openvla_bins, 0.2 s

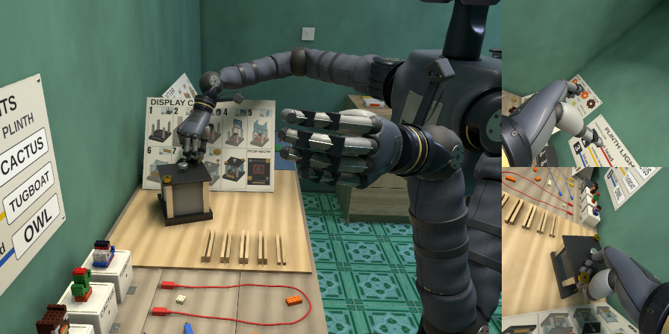R -154 -26 1192, -3 91 41, -44 36 -82, 18, tips 14 31 124, 23 63 125, 6 64 125, -10 41 57, -21 40 52. L 45 -50 435, -98 -19 2, 5 -19 98, 96, tips 15 12 123, 21 -106 124, 4 -106 125, -13 -107 122, -28 -104 102. Base. Camera 608, 3 -92 -40

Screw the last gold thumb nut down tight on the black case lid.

128 128 128 125 180 150 9 128 128 128 128 128 128 128 127 128 128 128 128 128 128 128 128 128 128 128 128 128 255 128 128 128 128 128 128 128 128 128 128 128 128 128 128 128 128 128 128
